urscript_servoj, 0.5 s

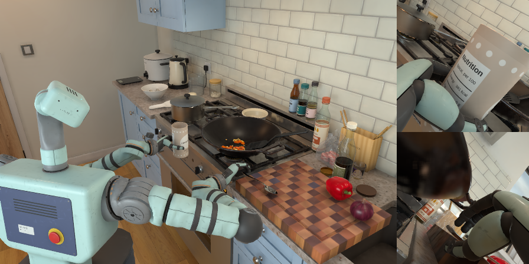R joints 17 77 -30 125 6 -112 137, 494 -474 45, 61 -60 -52, 37 -36 86, 23, tips 13 21 105, 18 57 105, 3 57 105. L joints 63 5 -44 97 17 -63 141, 527 -209 130, 20 -96 -21, -98 -20 1, 53, tips 13 -7 104, 18 -71 105, 3 -73 105. Torso joints 204. Camera -519 -593 721, 86 26 -44, 27 -96 -3
servoj([0.3049, 1.3419, -0.5277, 2.1780, 0.1115, -1.9560, 2.3936]) # right
rq_move(181) # right
set_thumb([0.013, 0.021, 0.105]) # right
set_index([0.018, 0.057, 0.105]) # right
set_middle([0.003, 0.057, 0.105]) # right
servoj([1.0996, 0.0879, -0.7762, 1.6942, 0.3046, -1.1005, 2.4559]) # left
rq_move(88) # left
set_thumb([0.013, -0.007, 0.104]) # left
set_index([0.018, -0.071, 0.105]) # left
set_middle([0.003, -0.073, 0.105]) # left
set_torso([0.204])

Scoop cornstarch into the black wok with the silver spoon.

servoj([0.3036, 1.3517, -0.5292, 2.1757, 0.1075, -1.9386, 2.3954]) # right
rq_move(195) # right
set_thumb([0.013, 0.026, 0.105]) # right
set_index([0.018, 0.055, 0.106]) # right
set_middle([0.003, 0.053, 0.105]) # right
servoj([1.0995, 0.0881, -0.7760, 1.6952, 0.3051, -1.1014, 2.4559]) # left
rq_move(136) # left
set_thumb([0.014, -0.023, 0.103]) # left
set_index([0.017, -0.061, 0.104]) # left
set_middle([0.003, -0.066, 0.104]) # left
